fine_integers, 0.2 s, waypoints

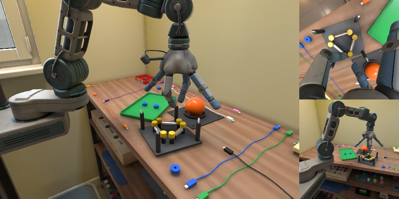R 451 -394 122, 0 0 -100, 96 29 0, 26, tips 0 -23 157, 124 0 138, 0 22 157, -124 0 138. Base. Camera 95 -787 345, 50 78 -38, 83 -55 -3
45082,-39403,12165,-18730,-25164,-10,2612,0,-2274,15711,12373,0,13842,0,2237,15720,-12400,0,13817,0,0,0

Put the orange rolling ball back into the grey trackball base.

45096,-39416,12201,-18752,-25179,-23,2788,0,-2429,15810,12378,0,13826,0,2432,15821,-12380,0,13812,2,-2,0
